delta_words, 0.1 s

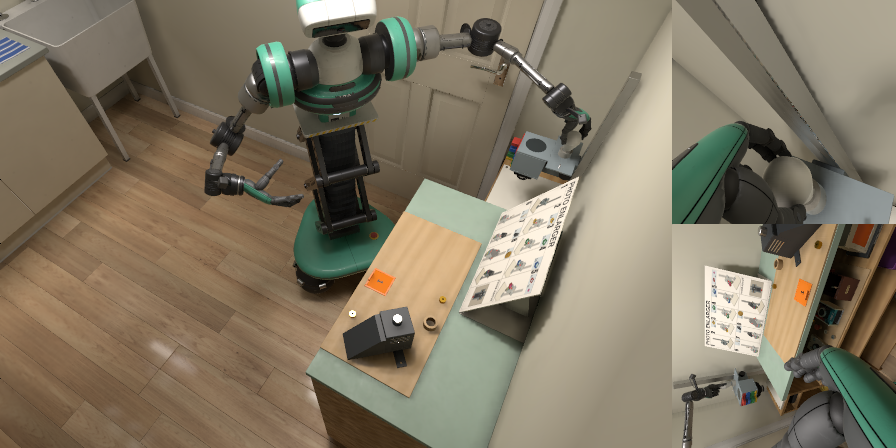R -179 961 868, 86 -16 49, 47 65 -60, 96, tips 15 -12 123, 21 106 124, 4 106 125, -13 107 122, -28 104 102. L 756 1054 1103, 9 99 -6, -94 6 -35, 48, tips 15 -18 124, 24 -81 126, 6 -81 126, -10 -40 59, -21 -40 53. Base. Camera 2064, -3 81 59, 100 4 0

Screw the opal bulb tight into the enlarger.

R right 0t500500500i500500500 L right 1 up 1 near 1 tipaway 2 cw 17 tipright 2 close 15t502477495i499511499m500511497r500499498l500499498 B500500500
